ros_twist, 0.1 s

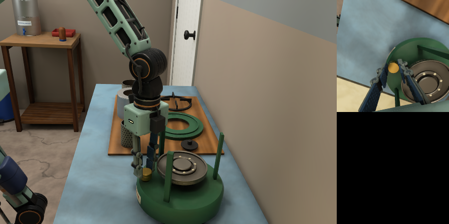R 536 -155 94, 0 0 -100, 78 62 0, 30. Base. Camera 497 -784 568, 13 89 -44, 99 -11 7

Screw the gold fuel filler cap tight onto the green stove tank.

twist: {linear: {x: 0.002, y: 0.005, z: -0.001}, angular: {x: 0.00, y: 0.00, z: 0.12}}
gripper: {position: 0.045}
cmd_vel: {linear: {x: 0.000, y: 0.000}, angular: {z: 0.00}}
